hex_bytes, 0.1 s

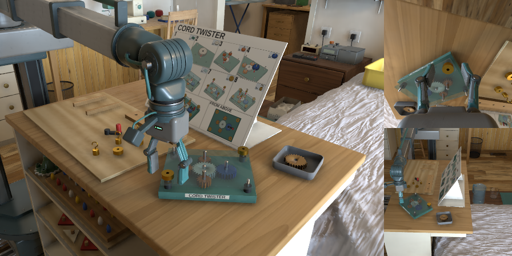R -42 371 547, 0 100 0, -86 0 51, 60. Base. Camera 430, 1 44 90, 100 -2 0

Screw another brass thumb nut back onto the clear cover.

8008008007FF80051ECA9800800800
